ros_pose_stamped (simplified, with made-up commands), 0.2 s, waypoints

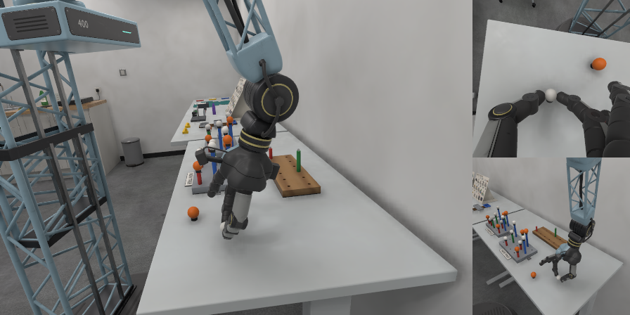R 522 -230 50, -35 0 -94, -27 96 10, 19, tips 0 -23 176, 30 109 169, 0 19 178, -30 109 169. Camera 635 -721 364, -16 93 -32, 99 14 -8
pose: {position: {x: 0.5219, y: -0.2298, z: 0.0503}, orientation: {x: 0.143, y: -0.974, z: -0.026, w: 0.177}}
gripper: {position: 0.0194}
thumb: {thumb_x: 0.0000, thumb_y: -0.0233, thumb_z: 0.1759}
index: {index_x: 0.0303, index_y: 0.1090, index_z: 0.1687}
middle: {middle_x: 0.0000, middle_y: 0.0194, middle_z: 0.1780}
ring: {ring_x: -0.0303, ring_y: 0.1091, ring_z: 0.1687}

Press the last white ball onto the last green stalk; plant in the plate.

pose: {position: {x: 0.5246, y: -0.2283, z: 0.0501}, orientation: {x: 0.141, y: -0.957, z: -0.017, w: 0.254}}
gripper: {position: 0.0046}
thumb: {thumb_x: 0.0000, thumb_y: -0.0194, thumb_z: 0.1749}
index: {index_x: 0.0303, index_y: 0.1094, index_z: 0.1686}
middle: {middle_x: 0.0000, middle_y: 0.0141, middle_z: 0.1766}
ring: {ring_x: -0.0303, ring_y: 0.1095, ring_z: 0.1686}
